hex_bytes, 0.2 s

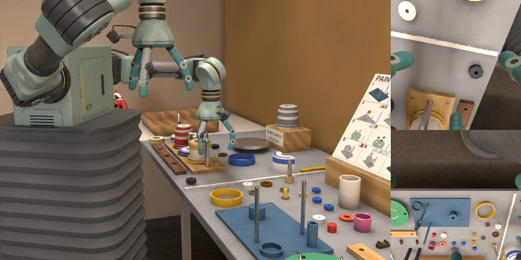R -95 103 961, 0 100 0, 22 0 98, 142, tips 0 -82 147, 71 41 147, -71 41 147. L 44 336 1309, -1 100 1, -52 0 -85, 108, tips 0 62 147, 54 -31 146, -53 -31 147. Base. Camera 473, 0 21 98, 100 2 0

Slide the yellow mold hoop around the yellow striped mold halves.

8007FC8018008008000008008008008008008008008008009F799F9027FD7FD8E53CA800800800800800800800800800800800800
